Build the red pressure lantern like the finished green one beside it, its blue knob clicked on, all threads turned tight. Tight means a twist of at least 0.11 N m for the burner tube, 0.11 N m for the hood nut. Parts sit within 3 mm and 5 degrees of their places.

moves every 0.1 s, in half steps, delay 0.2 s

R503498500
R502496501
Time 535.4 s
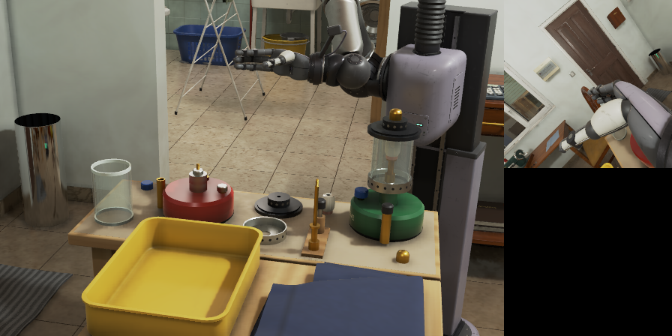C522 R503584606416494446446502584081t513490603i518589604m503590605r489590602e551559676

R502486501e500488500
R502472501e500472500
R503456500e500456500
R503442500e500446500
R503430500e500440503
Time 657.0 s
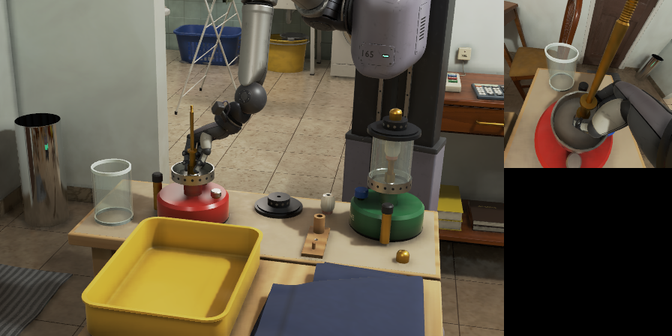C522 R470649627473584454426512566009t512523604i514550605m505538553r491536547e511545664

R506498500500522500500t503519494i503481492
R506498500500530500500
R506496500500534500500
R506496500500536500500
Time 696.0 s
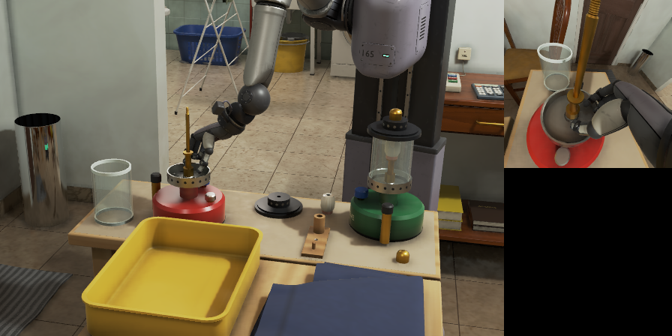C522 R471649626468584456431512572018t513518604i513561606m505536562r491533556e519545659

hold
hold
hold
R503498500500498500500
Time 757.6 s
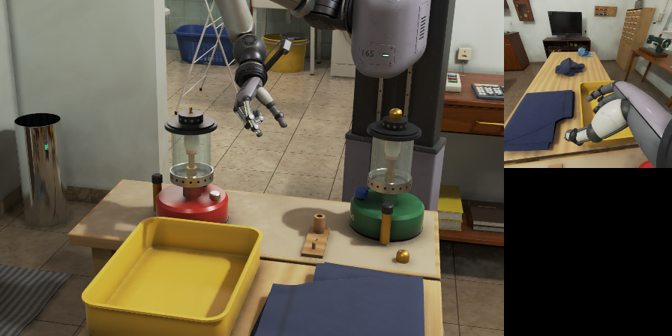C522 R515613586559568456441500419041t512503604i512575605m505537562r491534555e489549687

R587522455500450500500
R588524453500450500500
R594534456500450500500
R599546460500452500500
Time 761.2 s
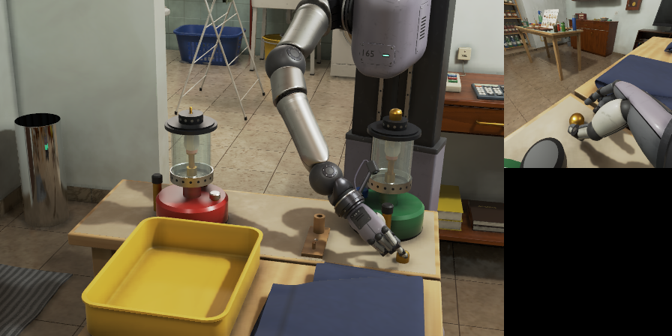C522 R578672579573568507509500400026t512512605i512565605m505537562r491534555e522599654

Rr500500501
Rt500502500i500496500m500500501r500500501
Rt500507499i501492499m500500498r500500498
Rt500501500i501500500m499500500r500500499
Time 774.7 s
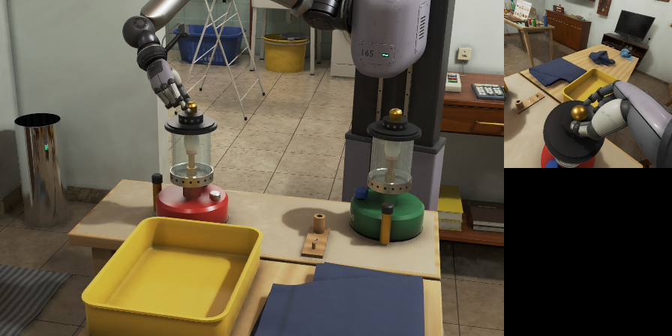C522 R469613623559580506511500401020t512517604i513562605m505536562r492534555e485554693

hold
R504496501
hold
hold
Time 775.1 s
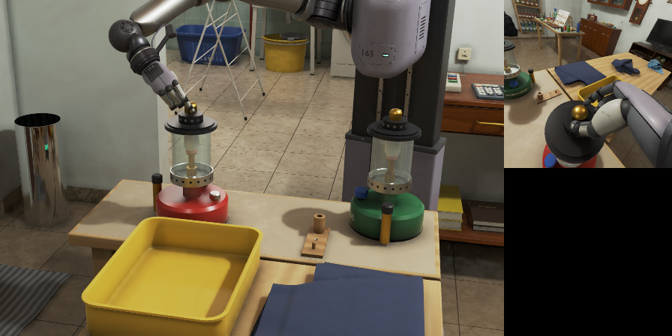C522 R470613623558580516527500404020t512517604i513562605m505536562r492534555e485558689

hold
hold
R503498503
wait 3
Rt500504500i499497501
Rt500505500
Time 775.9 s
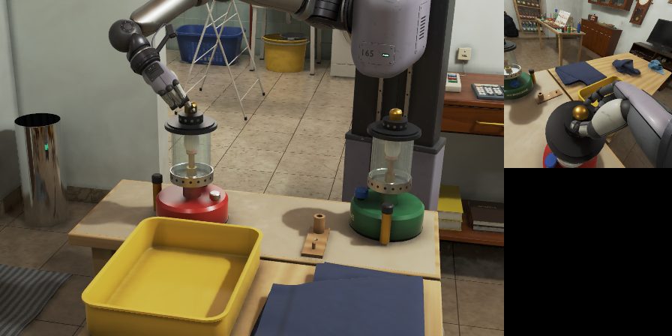C522 R470613623558580516527500404020t512517604i513562605m505536562r492534555e485558689

Ri500496500
Rt500499500i500493500
Rt500499500
Ri500494500
Rt500502499i500497499
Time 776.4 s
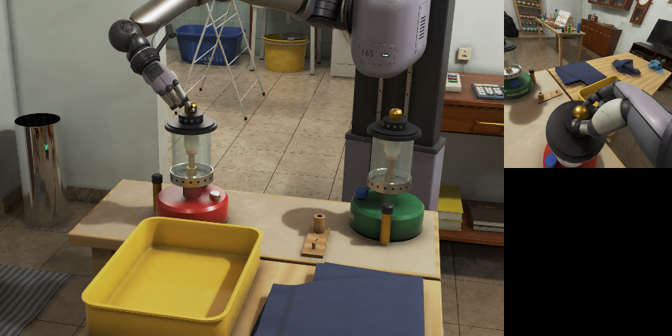C522 R470613623558580516527500404015t512519605i512557606m505536562r492534555e485558689

Rt501507499i501494498m500500499r500500499
Rt501510498i501492497m500500497r500500497
hold
Ri501492498m500500497
R503498503500512500500i501491498m500500497r500500498
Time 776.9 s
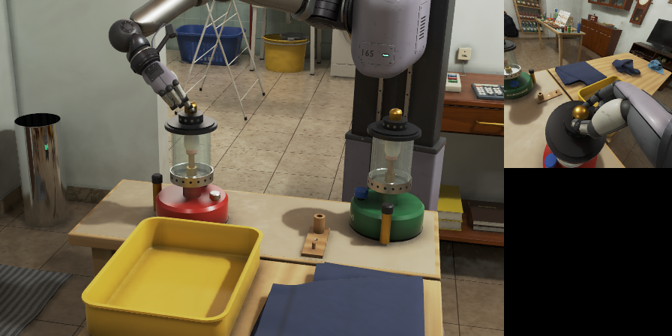C522 R470613623558580516527500404012t513520604i513554605m506536560r492534553e485558689

R502498504500526500500r500500498
R502498507500546500500t500509498m500500497r500500498
R502498507500562500500r500500498e500440581
R503498508499572501500t501509498m500500497r500500498
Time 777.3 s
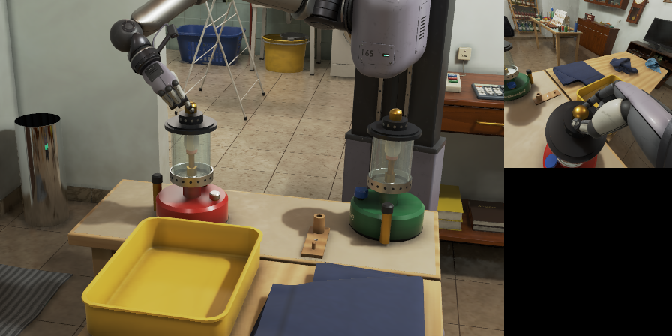C522 R470613623559580511519500402012t512520604i513554605m506536557r492534551e484554694

R503498508500578500500t501507499i501493498r500501498
R503498508500580500500t501505500i501495499m500501499
R503498508500580500500m500501501r500501500
R505498510501580501500
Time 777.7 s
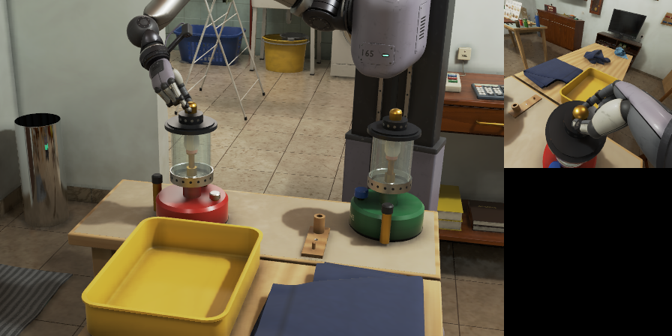C522 R470613624559580488480500402012t512520604i513554605m506536554r492534549e485545707

R506498508501580501500t502505499m500500502
R506498508501580501500
R506498508501580501500
R507498507499580501500
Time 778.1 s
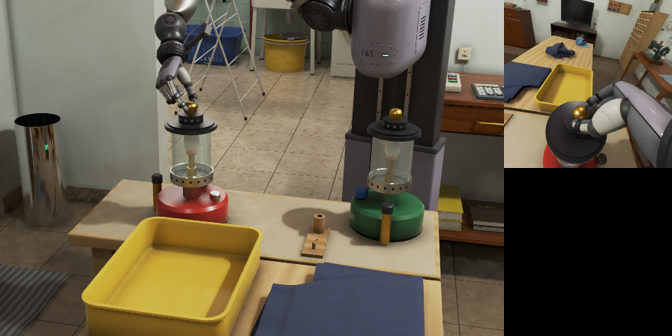C522 R470613624548580464440500420013t512520605i513554606m506537555r492535549e489538716

R507498507499580501500
R507498507501580501500
R509498505501580501500t502506499r500500501
R507498504501580501500e516480450
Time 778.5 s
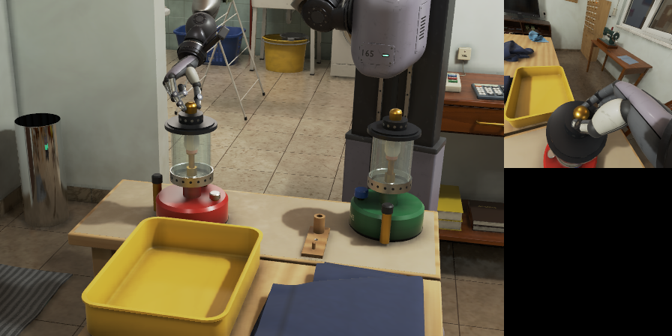C522 R470613624531580448414500449013t512521605i513554606m506537556r492535549e491535718

R509498502501580501500
R509498502501580501500i501494498
R510498501501580501500m500500499r500500499
R510498501500580503500
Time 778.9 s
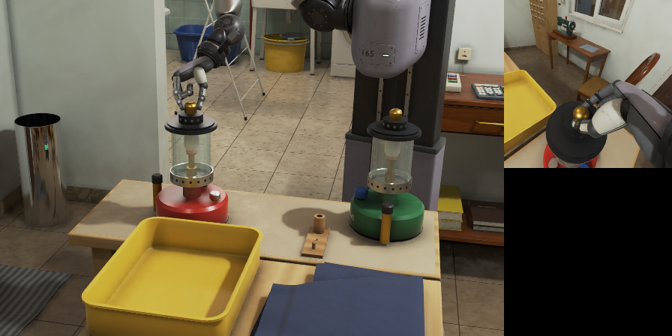C522 R470613625503580440400501497013t512521605i513554606m506537556r492535550e494531708

R508498500500580503500i500495499
R510498498499580501500t502508498i500494498
R510498498500580500500t502510498i500493498m500500499r500501499
R510498495500578500500t502511498i501492498
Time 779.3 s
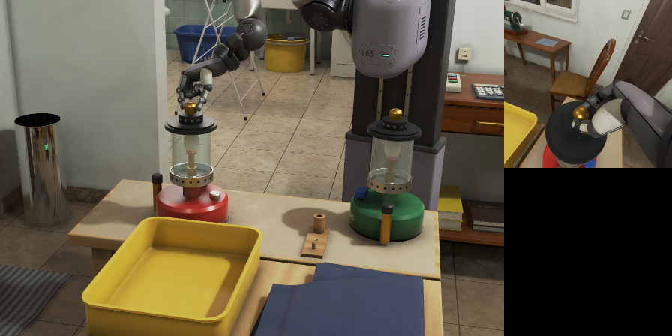C522 R470613625479580444406500535013t512520605i513553605m506537555r492535549e499529696

R510498495500578500500t503512497i501491497m500501498r500501499
R510498495500578500500t503513497
R508498494500580500500t503512497r500500499
R508498494500580500500
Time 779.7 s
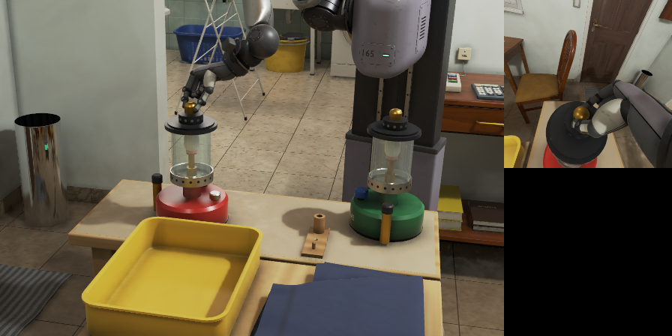C522 R471613625455580460434500575012t512521604i513553605m506538553r492536548e505533680

R507498493500580500500
R507498493500580500500
R505496494500576500500
R505498494500566500500
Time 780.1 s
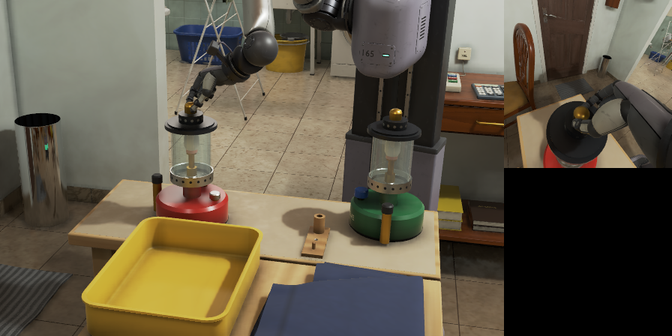C522 R471613624442580484474500596012t512521604i513554605m506538553r492536547e508541669

R504496496500552500500
R503496497500534500500
hold
hold
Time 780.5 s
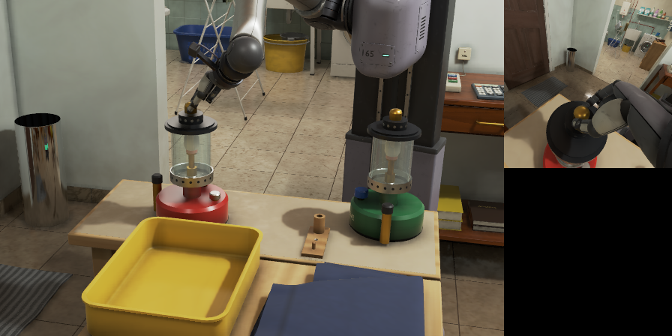C522 R471613624441580504506500600012t512522604i513554605m506538553r492536547e509548664

hold
hold
hold
hold
hold
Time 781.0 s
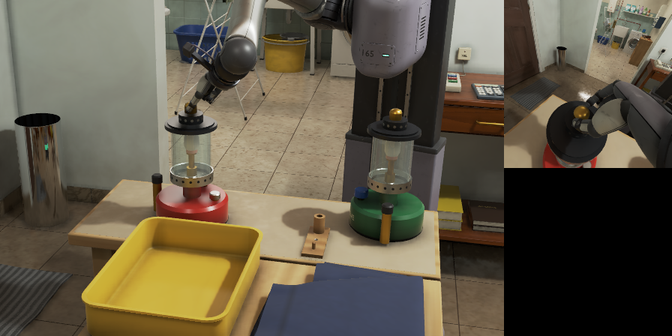C522 R471613624441580509514500599012t512522604i513554605m506538553r492536547e509550662

hold
R501494501
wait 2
R501496501499498501500t502505499i501494499
R503496503499494501500t501500500i500499500
R503496503499492501500t500498500i500501500
R503496503500490500500t500497500i500502500
R503498503500480500500t500496500i500504500
R503498503500464500500t501496500i500505500m500499502r500499502
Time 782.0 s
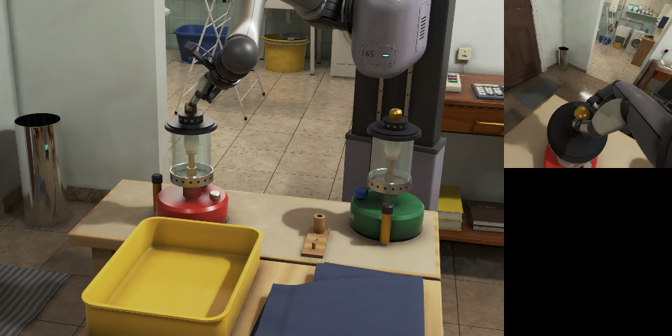C522 R471613624440580507511500599014t512520604i512556606m506538553r492536547e509549663

R502498507500434500500t501498500m500499506r500499504
R501498511500406500500i500503500m500498506r500499504
R498498514500388500500m500499506r500499505
R498498511501378499500m499500504r500499504
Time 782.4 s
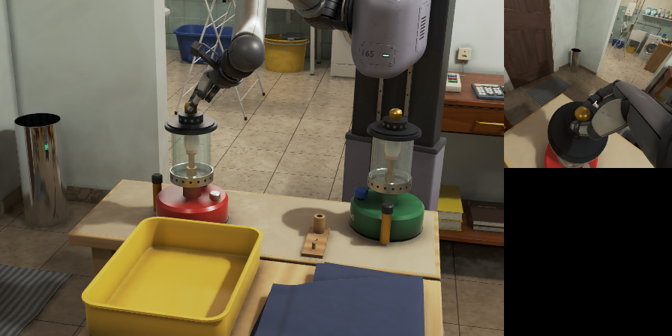C522 R471613624440580492487500599020t512517604i512561605m506537557r492535550e507541669

R498500511501374499500r500499504
R498500509501372499500
R499500507501372499500m500500501
R500502506501372499500
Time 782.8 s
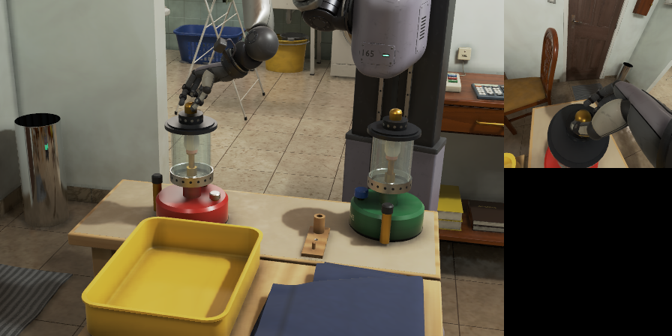C522 R469612625458580457428500570021t513516604i512562606m505536561r492534555e502530687

R499502504501372499500
R497502503500370500500t499502500
R496502499500370500500
R494500497499370501500
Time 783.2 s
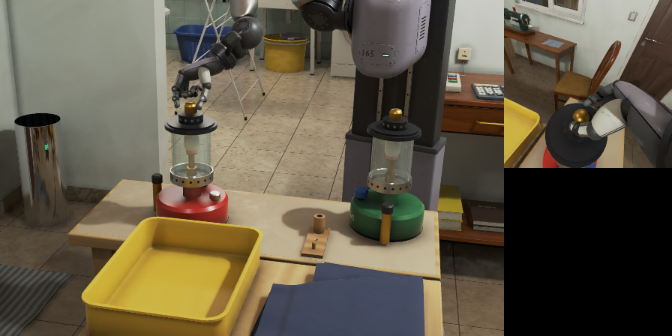C522 R470612624497580440400501506021t513516604i512562606m505536562r492533555e494530709

R494500495500372503500
R494500495500372503500
R494500495501372501500t500499500
R496500496501372499500e467562427
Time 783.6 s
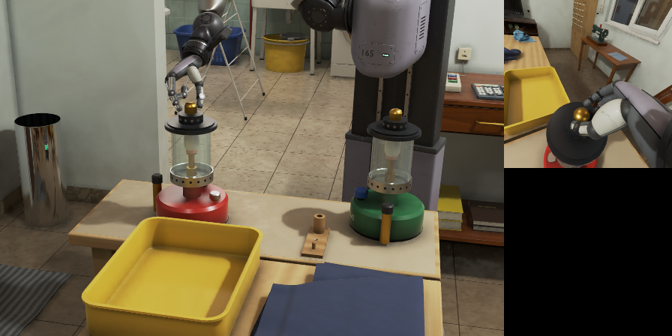C522 R470612624532580449416500446020t512517604i512562606m505536562r492533555e491535717

R497500494501372499500
R501498493501376499500
R507498493500392497500
R507496495500414497500
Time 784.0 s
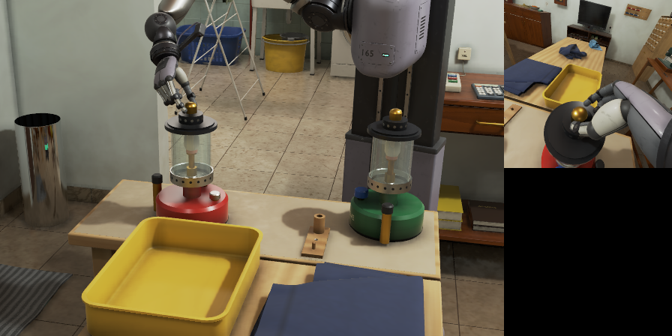C522 R469613623558581488480500402021t512516604i512562606m505536562r492533555e485547703

R507498498500444497500
hold
hold
hold
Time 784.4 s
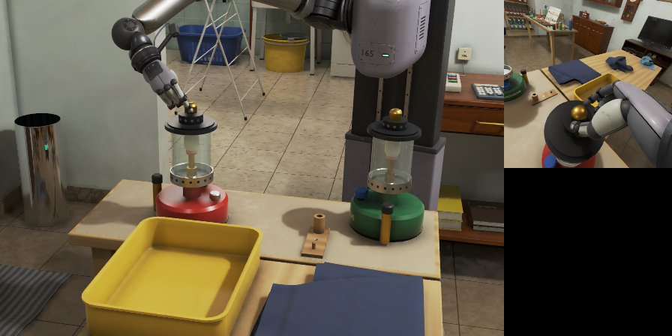C522 R469613623558580514523500403021t512516604i512562606m505536562r492533555e485556690

hold
hold
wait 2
R504498501
hold
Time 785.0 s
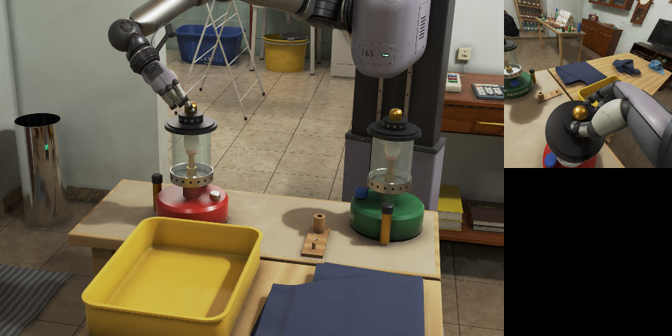C522 R470613623558580516527500404021t512516604i512562606m505536562r492533555e486558688

R504500501
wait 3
Rt500504500i500495500
Rt500505500i500494500
Rt500505500i500494500
Rt500504500i500494500
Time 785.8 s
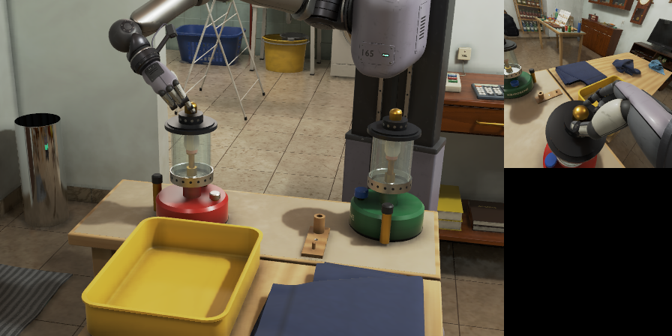C522 R470613623558580516527500404016t512519604i513559606m505536562r492533555e486557688

Rt500499500i500494500
Rt500501499i500497499
Rt501506499i501494498r500500499
Rt501512498i501491497m500500498r500500498
R501498501500502500500t501513497i502489497m500500497r500500497
